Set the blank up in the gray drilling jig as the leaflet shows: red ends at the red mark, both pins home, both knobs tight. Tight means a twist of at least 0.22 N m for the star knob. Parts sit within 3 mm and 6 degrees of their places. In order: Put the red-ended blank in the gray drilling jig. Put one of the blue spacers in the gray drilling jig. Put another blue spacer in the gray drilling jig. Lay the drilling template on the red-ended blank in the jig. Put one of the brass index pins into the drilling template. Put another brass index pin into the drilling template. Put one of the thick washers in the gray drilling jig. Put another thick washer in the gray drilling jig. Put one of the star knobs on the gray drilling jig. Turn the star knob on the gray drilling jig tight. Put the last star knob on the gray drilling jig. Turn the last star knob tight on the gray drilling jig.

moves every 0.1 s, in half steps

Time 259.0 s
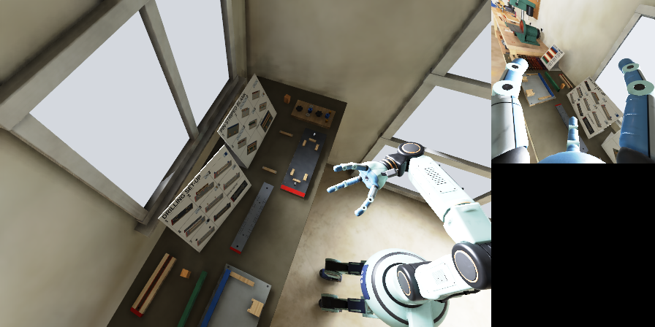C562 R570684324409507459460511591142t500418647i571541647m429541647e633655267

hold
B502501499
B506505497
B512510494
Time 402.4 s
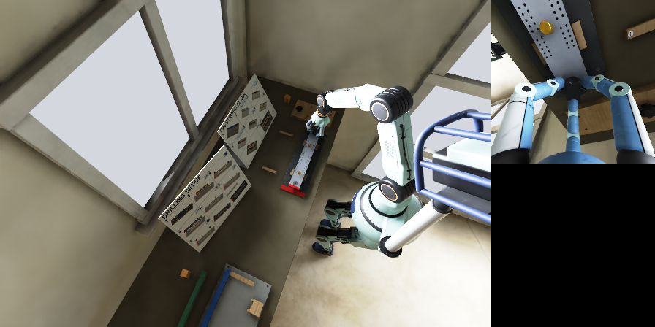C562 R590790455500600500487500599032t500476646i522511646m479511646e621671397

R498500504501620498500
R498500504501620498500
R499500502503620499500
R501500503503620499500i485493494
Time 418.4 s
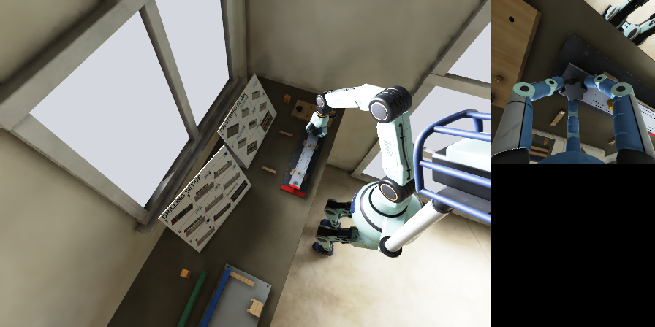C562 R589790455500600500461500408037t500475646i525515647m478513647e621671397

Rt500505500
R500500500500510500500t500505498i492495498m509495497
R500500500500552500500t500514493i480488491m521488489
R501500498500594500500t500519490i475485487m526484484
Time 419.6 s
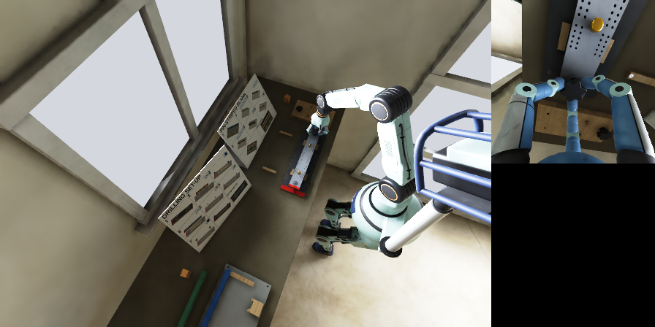C562 R590791455500600500428500569031t500477646i521512645m479511646e621671397

R497498503501620498500
R498498504501622498500
R498498504501620498500i473484483m532484479
R498498504503618499500
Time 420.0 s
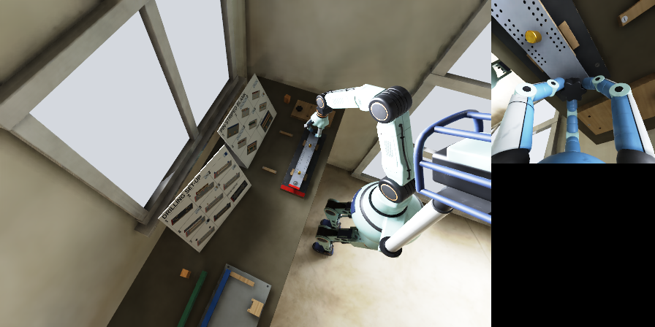C562 R590791455500600499510501600031t500477646i521512645m479510646e621671397

R498498504503620499500
R498498504500618500500
R498498504500620500500
R500498504501616498500
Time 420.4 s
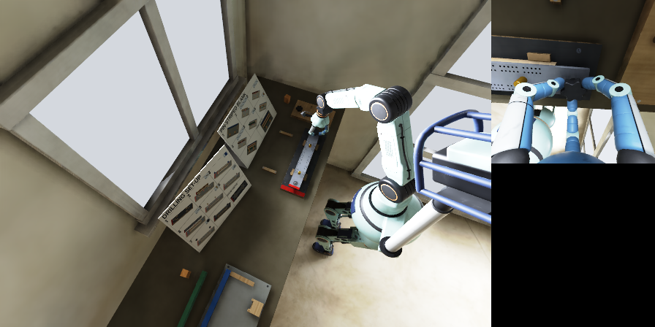C562 R590791455499600499584501555031t500477646i521512645m479510646e621671397

R500498504501592498500
R500498504501568498500
R500498504501556498500
R500498504501552498500
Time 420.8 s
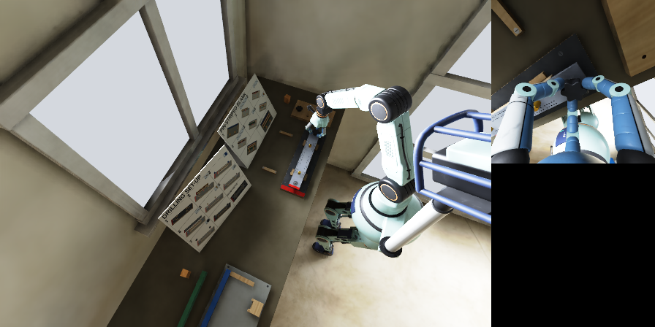C562 R589791455500600499600500500031t500477646i521512645m479511646e621671397

R500498504501552498500
R500498504500554500500
R503498503500552500500
R503498503501552498500m531481479
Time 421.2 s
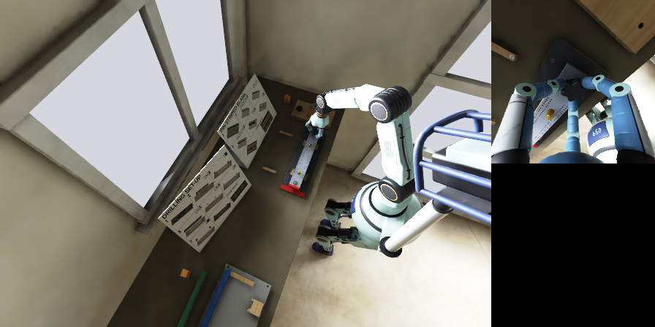C562 R589791455500600499592500461031t500478646i522512645m480512646e621671397

R503498503501552498500
R503498503500550500500
R503498503500540500500
R503498503500526500500i470486483m529479479
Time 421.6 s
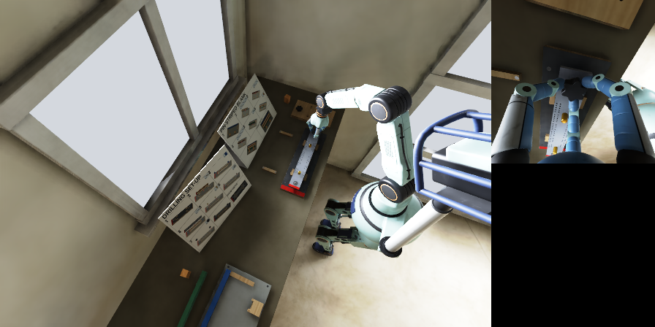C562 R589791455500600499573500432031t500478646i523511645m481513646e621671397

R503498503501520498500
R503498503501520498500
R503498503500518500500i469487482m528478479
R505498504500518500500
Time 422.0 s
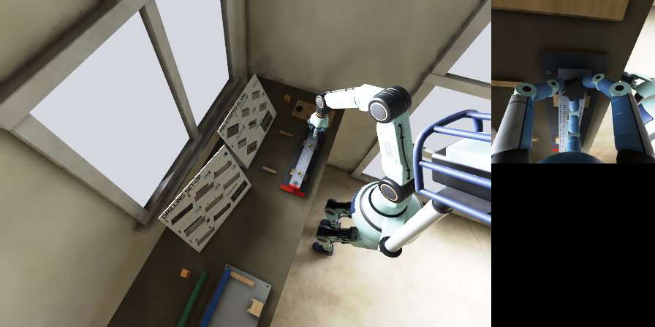C562 R589791455500600500563500423031t500478646i523511645m481513646e620672397

hold
Ri469488483m528477479
R502500501500500500500
hold
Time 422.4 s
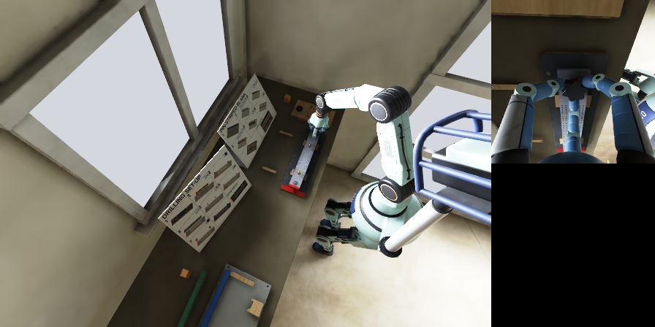C562 R589791455500600500560500420031t500478646i523511645m481513646e620672397

Ri468489483m527476479
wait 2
Rt500519491i476490488m522480485
R502500501500504500500t500507497i491497497m508493496
R502500501500506500500t500499500i501500500m499500500
Rt500497500i502502500m497501500
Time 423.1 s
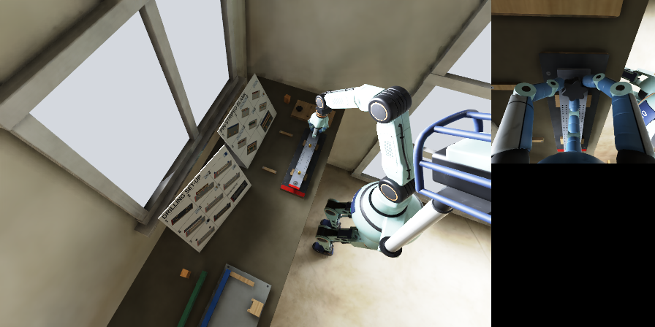C562 R589791455500600500559500419034t500476646i525511646m480514646e620672397

Rt500496500i503503500m496502500
R502500501t500494500i504505500m494502500
Rt500494500i502503500m493501500
Ri500502500m496500500
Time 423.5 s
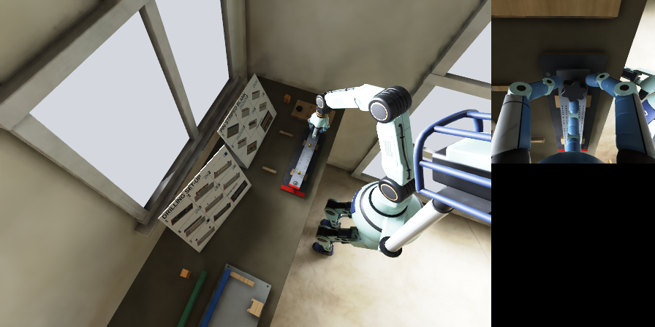C562 R589791455500600500559500419046t500470646i528515646m474516646e620671397

R500496500t500499500i500501500m499499500
R499478502t500505499i495498499m507496498
R496462509500492500500t500502501i498499501m502499501
R489464533500462500500t500505499i492496498m508496498
